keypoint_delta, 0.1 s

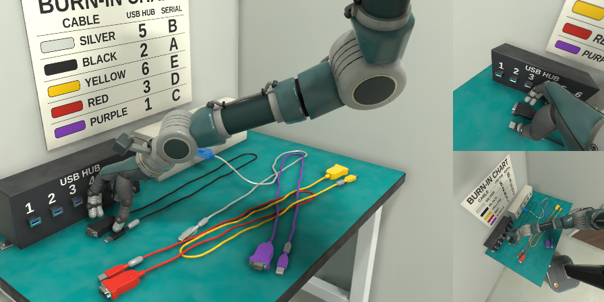R -226 457 742, -29 93 -23, -75 -7 65, 48, tips 15 15 125, 24 78 125, 7 79 125, -10 40 66, -21 39 60. Base. Camera 486, 0 40 92, 100 0 0

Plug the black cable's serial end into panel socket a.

R486509512523497490511507493t500501500i500499500m495511500r500500500l500500500 B500500500
